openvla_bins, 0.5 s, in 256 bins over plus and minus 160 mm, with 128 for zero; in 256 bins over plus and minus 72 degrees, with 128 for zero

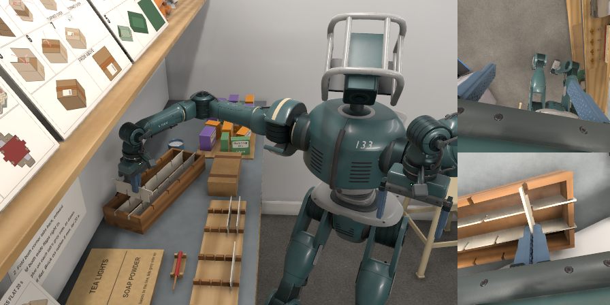R -309 120 1463, -4 85 52, -42 46 -78, 2. L 385 148 935, 3 87 49, -82 -26 50, 110. Base. Camera 943, -3 -87 -49

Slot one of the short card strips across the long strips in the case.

128 132 131 128 128 128 0 128 128 128 128 128 128 255 128 128 128
